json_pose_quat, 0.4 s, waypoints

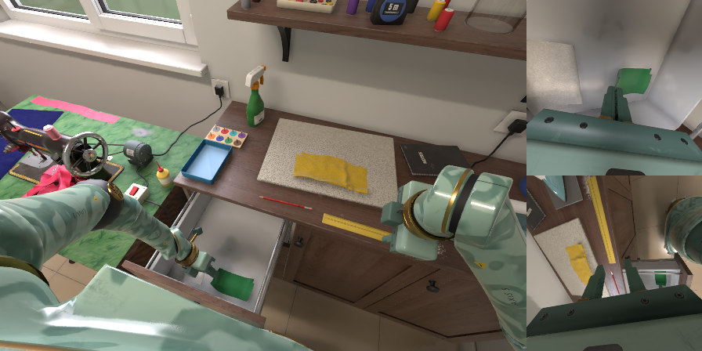R 386 -138 1028, 33 1 -94, -94 -2 -33, 35. L 270 259 623, 0 -50 -86, 0 -86 50, 2. Base. Head 20 52. Camera 110 26 1454, 58 21 -79, 34 -94 0
{"right": {"position": [0.386, -0.138, 1.028], "rotation": [0.119, -0.706, 0.688, -0.117], "gripper": 0.035}, "left": {"position": [0.270, 0.259, 0.623], "rotation": [0.261, 0.965, 0.001, 0.002], "gripper": 0.002}, "base": [0.000, 0.000, 0.000], "head": [0.350, 0.906]}

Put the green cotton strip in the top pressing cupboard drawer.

{"left": {"position": [0.270, 0.274, 0.607], "rotation": [0.269, 0.963, 0.000, 0.003], "gripper": 0.001}, "base": [0.000, 0.000, -0.001], "head": [0.349, 0.906]}
